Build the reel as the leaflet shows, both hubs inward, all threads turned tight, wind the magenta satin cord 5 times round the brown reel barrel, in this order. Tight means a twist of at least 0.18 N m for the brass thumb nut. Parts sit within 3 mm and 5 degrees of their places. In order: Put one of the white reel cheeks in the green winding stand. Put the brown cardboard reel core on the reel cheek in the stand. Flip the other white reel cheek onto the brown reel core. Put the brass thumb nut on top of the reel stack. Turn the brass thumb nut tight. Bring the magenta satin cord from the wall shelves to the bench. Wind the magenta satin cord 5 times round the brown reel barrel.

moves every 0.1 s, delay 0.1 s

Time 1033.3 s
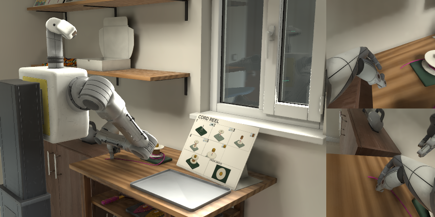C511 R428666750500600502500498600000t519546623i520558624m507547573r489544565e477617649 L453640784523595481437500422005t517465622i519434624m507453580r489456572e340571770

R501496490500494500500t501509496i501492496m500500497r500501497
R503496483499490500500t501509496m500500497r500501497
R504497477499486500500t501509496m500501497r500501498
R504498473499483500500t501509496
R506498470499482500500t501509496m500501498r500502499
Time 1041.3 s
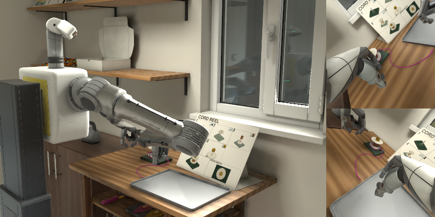C511 R492645669484598507536499593007t517534622i518568624m507547580r489543571e522585559 L455641724500600499406500467005t517465622i519434624m507453580r489456572e362579770

R504499495500514500500
R503499496500510500500
R501499497500506500500
hold
hold
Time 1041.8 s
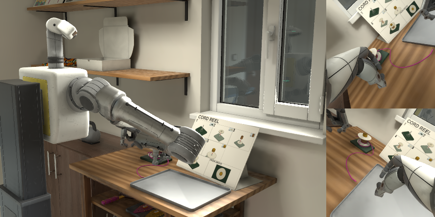C511 R494645667484598511556500583007t517534622i518568624m507547580r489543571e519591556 L455641724500600499406500467005t517465622i519434624m507453580r489456572e362579770

R498499500500500500500
hold
L500502497501502500500
L503507493501505500500
L506513487500509499500
L508519481500513499500
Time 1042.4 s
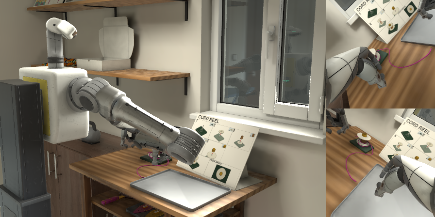C511 R494645667484598511556500583007t517534622i518568624m507547580r489543571e519591557 L456642723500600500404500471005t517465622i519434624m507453580r489456572e363580769

L510522478500515499500
L510523478500515499500
L508519482500513499500
L506513487500509499500
L503507491500506499500
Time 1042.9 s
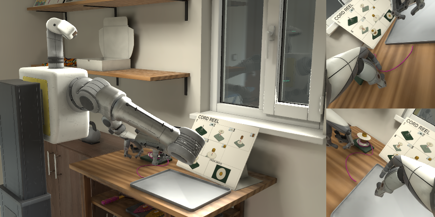C511 R494645667484598511556500583007t517534622i518568624m507547580r489543571e519591557 L461654712501600500400501496005t517465622i519434624m507453580r489456572e369586767

L500503496
L499500499
hold
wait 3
L499499501
hold
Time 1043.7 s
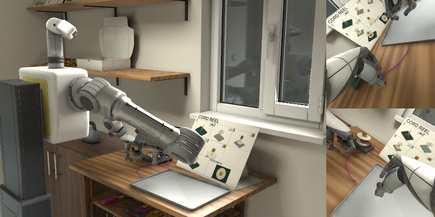C511 R494645667484598511556500583007t517534622i518568624m507547580r489543571e519591557 L462656710502600500400502501005t517465622i519434624m507453580r489456572e371587766

hold
hold
L502506496500502500500
L505513492500505500500
L507517490500506500500
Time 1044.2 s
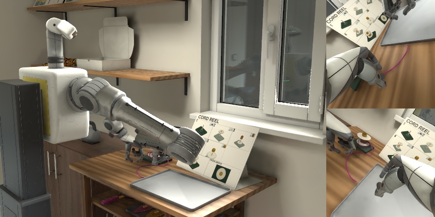C511 R494645667484598511556500583007t517534622i518568624m507547580r489543571e519591557 L464659709502600500400502504005t517465622i519434624m507453580r489456572e372588765

L507517491500506500500
L505515494500504500500
L501512497
L499508498
L499505500500500499500
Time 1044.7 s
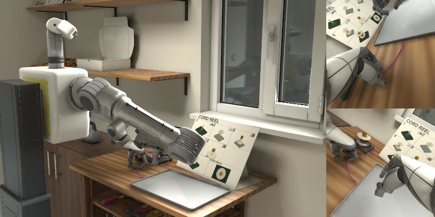C511 R494645667484598511556500583007t517534622i518568624m507547580r489543571e519591557 L466666706501600500401501510005t517465622i519434624m507453580r489456572e376591763

L499502500
hold
hold
Lt501496500i500503501
Lt501495500i500504501
L498501500t501495500i500505500
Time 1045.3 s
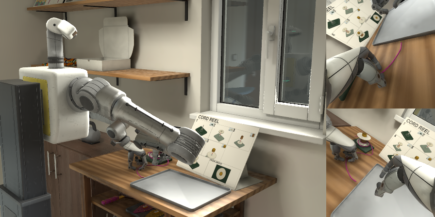C511 R494645667484598511556500583007t517534622i518568624m507547580r489543571e519591557 L466667706502600500401502510003t517463622i519435624m507453580r489456572e375592763

Lt501495500i501505500
Lt501495500i501505500
Lt501495500i501504500
Lt501495500i500504500
Lt501495500i500504500
